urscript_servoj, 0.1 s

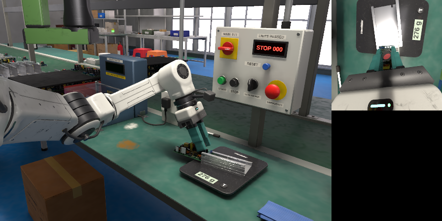R joints -89 63 52 53 -73 -95 -104, 685 512 58, 39 -25 -89, -51 -86 2, 26. Torso joints 300. Camera 575 -238 415, 0 95 -32, 100 1 1
servoj([-1.5575, 1.0955, 0.9099, 0.9251, -1.2669, -1.6502, -1.8101])
rq_move(185)
set_torso([0.300])

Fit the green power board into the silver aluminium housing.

servoj([-1.5677, 1.0772, 0.9089, 0.9722, -1.2524, -1.6380, -1.8789])
rq_move(252)
